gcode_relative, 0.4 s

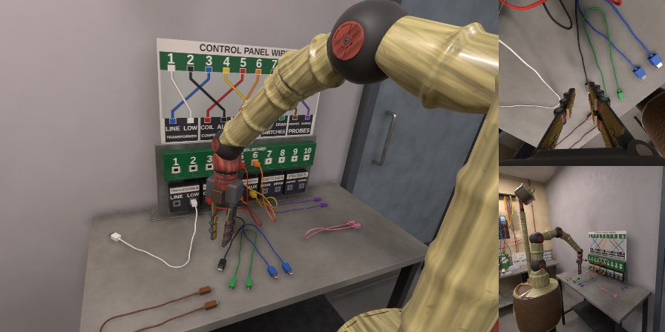R 550 225 91, -4 4 -100, -62 -78 -1, 29. Base. Camera -116 371 612, 87 -28 -40, -27 -96 8

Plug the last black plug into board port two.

G91 G1 X-16.5 Y-6.3 Z-23.2 A-0.3 B-0.2 C8.1 S28.8
